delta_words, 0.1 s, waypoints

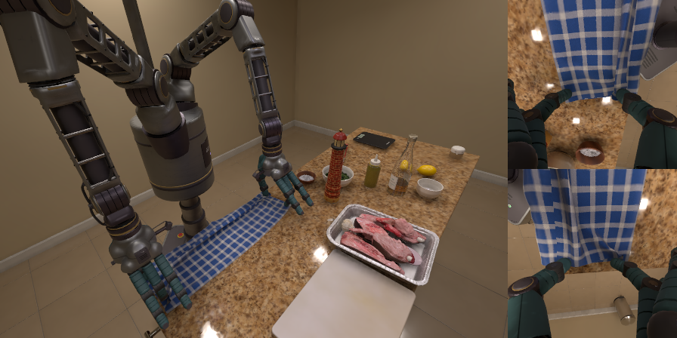R -377 732 477, 8 99 -8, 70 -11 -71, 90, tips 0 -64 231, 37 164 207, 0 54 235, -37 164 207. L 60 733 902, 5 100 -5, -70 7 71, 102, tips 0 70 232, 37 -164 206, 0 -60 235, -37 -164 207. Camera 1679, -3 53 84, 100 6 0

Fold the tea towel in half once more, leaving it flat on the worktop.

R right 4 near 2 tipnear 1 tipright 1 open 50t500467497i500500500m500517500r500500500 L right 2 up 1 near 2 tipnear 1 tipright 1 open 14t500509499i500500500m500498500r500500500
